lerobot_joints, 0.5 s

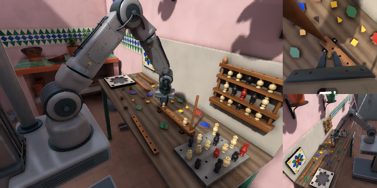R joints -4 41 -5 109 47 23 -85, 600 51 78, 24 23 -94, 68 -73 0, 21. Torso joints 557. Base. Camera 48 -505 564, 50 73 -48, 83 -56 1
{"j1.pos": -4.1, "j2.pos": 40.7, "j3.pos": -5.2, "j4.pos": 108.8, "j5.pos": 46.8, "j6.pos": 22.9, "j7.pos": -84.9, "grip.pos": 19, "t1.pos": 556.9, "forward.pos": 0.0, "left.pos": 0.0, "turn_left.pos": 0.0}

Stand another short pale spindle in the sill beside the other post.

{"j1.pos": -4.3, "j2.pos": 44.4, "j3.pos": -5.1, "j4.pos": 103.9, "j5.pos": 46.2, "j6.pos": 23.9, "j7.pos": -83.9, "grip.pos": 0, "t1.pos": 557.0, "forward.pos": 0.0, "left.pos": 0.0, "turn_left.pos": 0.0}
